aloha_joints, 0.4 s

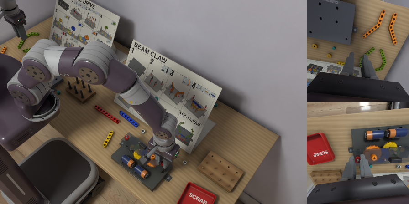R joints 68 36 28 79 0 36 -74, 223 -601 94, 0 -1 -100, -10 100 -1, 17. L joints 26 -1 36 121 0 23 -26, 290 299 157, 0 0 -100, -1 100 0, 23. Torso joints 646. Base. Camera -176 -881 1029, 49 40 -78, 64 -77 0
[0.453, -0.010, 0.636, 2.119, 0.008, 0.399, -0.455, 0.25, 1.191, 0.629, 0.497, 1.374, -0.008, 0.636, -1.283, 0.18, 0.646, 0.000, 0.000, 0.000]

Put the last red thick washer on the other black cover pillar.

[0.453, -0.009, 0.636, 2.119, 0.008, 0.400, -0.454, 0.25, 1.188, 0.630, 0.498, 1.375, -0.008, 0.633, -1.367, 0.00, 0.646, 0.000, 0.000, 0.000]
